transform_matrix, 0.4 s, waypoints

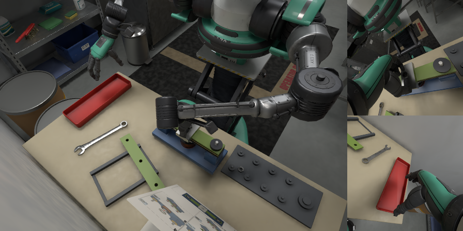R 404 -342 955, 0 2 -100, 98 -19 -1, 96, tips 15 -12 123, 21 106 124, 4 106 125, -13 107 122, -28 104 102. L 443 72 957, -1 0 -100, 98 22 -1, 16, tips 17 -26 106, 17 -69 108, 7 -44 74, -10 -40 66, -22 -39 59. Base. Camera 772 282 1542, -46 -38 -80, -60 80 -3
right matrix: 0.189 0.982 -0.003 0.404 0.982 -0.189 0.016 -0.342 0.015 -0.006 -1.000 0.955; gripper: 0.096; thumb: 0.015 -0.012 0.123; index: 0.021 0.106 0.124; middle: 0.004 0.106 0.125; ring: -0.013 0.107 0.122; little: -0.028 0.104 0.102
left matrix: -0.220 0.975 -0.005 0.443 0.975 0.220 -0.002 0.072 -0.001 -0.006 -1.000 0.957; gripper: 0.016; thumb: 0.017 -0.026 0.106; index: 0.017 -0.069 0.108; middle: 0.007 -0.044 0.074; ring: -0.010 -0.040 0.066; little: -0.022 -0.039 0.059
base: 0.000 0.000 0.000

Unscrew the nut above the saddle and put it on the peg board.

right matrix: 0.184 0.983 -0.003 0.404 0.983 -0.184 0.014 -0.341 0.013 -0.006 -1.000 0.956
left matrix: -0.217 0.976 0.001 0.444 0.976 0.217 0.006 0.074 0.005 0.002 -1.000 0.957; gripper: 0.012; thumb: 0.017 -0.029 0.106; index: 0.017 -0.065 0.108; middle: 0.007 -0.043 0.073; little: -0.021 -0.039 0.059
